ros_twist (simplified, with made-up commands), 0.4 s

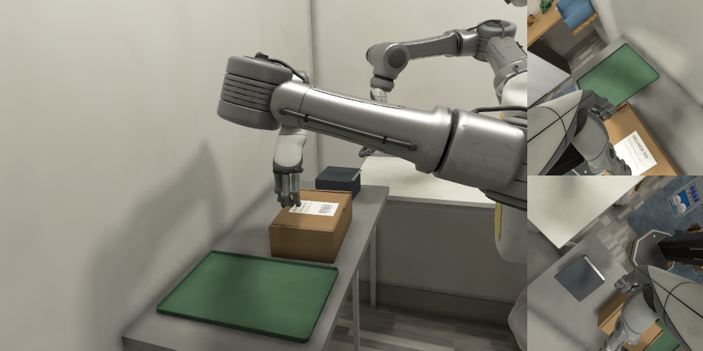R 558 -308 219, 76 34 -56, -57 -5 -82, 104, tips 9 -10 133, 25 113 135, 7 112 135, -12 113 131. L 611 -30 168, 6 -46 -89, 13 -88 46, 92, tips 10 3 134, 25 -107 135, 7 -105 135, -11 -105 132. Base. Camera 153 867 565, 48 -81 -34, -87 -48 -9

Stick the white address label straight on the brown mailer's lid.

right_twist: {linear: {x: 0.000, y: 0.001, z: 0.000}, angular: {x: 0.00, y: 0.00, z: 0.00}}
right_gripper: {position: 0.104}
right_thumb: {thumb_x: 0.000, thumb_y: 0.000, thumb_z: 0.000}
right_index: {index_x: 0.000, index_y: 0.000, index_z: 0.000}
right_middle: {middle_x: 0.000, middle_y: 0.000, middle_z: 0.000}
right_ring: {ring_x: 0.000, ring_y: 0.000, ring_z: 0.000}
left_twist: {linear: {x: -0.071, y: 0.179, z: 0.087}, angular: {x: 0.01, y: 0.00, z: 0.01}}
left_gripper: {position: 0.104}
left_thumb: {thumb_x: 0.000, thumb_y: 0.010, thumb_z: -0.002}
left_index: {index_x: 0.000, index_y: -0.010, index_z: 0.000}
left_middle: {middle_x: 0.000, middle_y: -0.011, middle_z: 0.000}
left_ring: {ring_x: 0.000, ring_y: -0.009, ring_z: 0.000}
cmd_vel: {linear: {x: 0.000, y: 0.000}, angular: {z: 0.000}}
